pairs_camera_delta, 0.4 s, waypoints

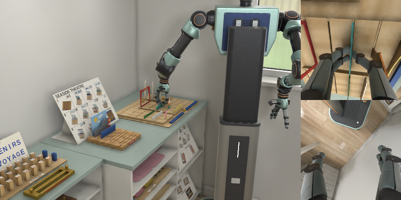R 758 125 2168, 0 95 32, -21 -32 92, 126, tips 0 -75 146, 12 74 147, -12 74 147. L 75 22 2521, -10 93 36, 88 25 -39, 1, tips 0 9 146, 12 -9 147, -12 -9 147. Base. Camera 882, 0 -95 -32

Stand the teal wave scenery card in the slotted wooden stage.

R: position x=+0 y=+0 z=+0 thumb thumb_x=+0 thumb_y=+0 thumb_z=+0 index index_x=+0 index_y=+0 index_z=+0 middle middle_x=+0 middle_y=+0 middle_z=+0 | L: position x=+0 y=-8 z=-3 grip=-1 thumb thumb_x=+0 thumb_y=-33 thumb_z=-23 index index_x=+0 index_y=+24 index_z=-14 middle middle_x=+0 middle_y=+27 middle_z=-15 | base forward=+0 left=+0 turn_left=+0.0
